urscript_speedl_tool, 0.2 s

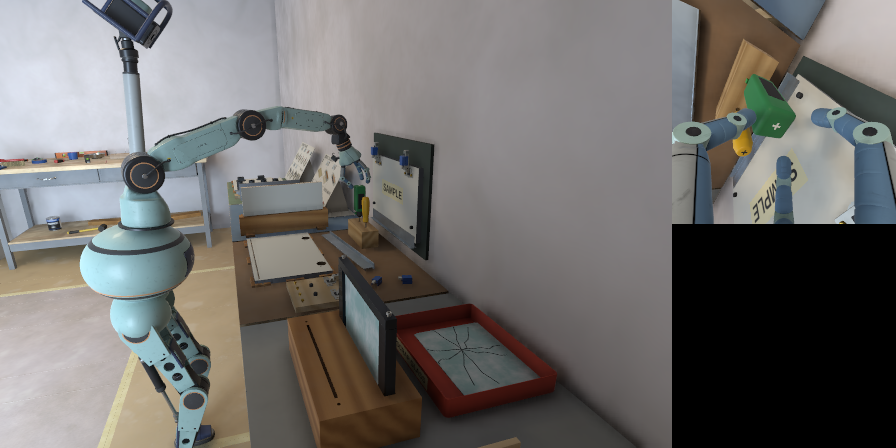R 92 329 1618, 39 91 11, 88 -40 24, 66, tips 0 -41 147, 36 20 147, -35 20 146. Base. Camera 1374, -1 30 95, 100 2 0

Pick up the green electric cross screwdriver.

speedl(in_tool([0.000, -0.047, 0.106, 0.00, 0.00, 0.00]), a=5)
rq_move(140)
set_thumb([0.000, 0.011, 0.000])
set_index([-0.012, -0.005, 0.003])
set_middle([0.010, -0.002, -0.002])
set_base([0.000, 0.000, 0.00])
